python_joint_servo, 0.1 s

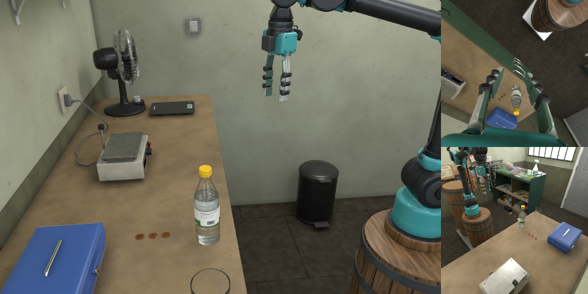R joints 5 0 74 0 88 -33, 699 -79 337, 3 0 -100, -47 88 -1, 50. Camera 925 887 656, -7 -89 -44, -100 8 -2
arm.servo_j([0.082, 0.005, 1.294, 0.007, 1.538, -0.573])
arm.gripper.move(0.050)

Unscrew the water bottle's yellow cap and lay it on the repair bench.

arm.servo_j([0.009, 0.079, 1.320, 0.024, 1.518, -0.527])
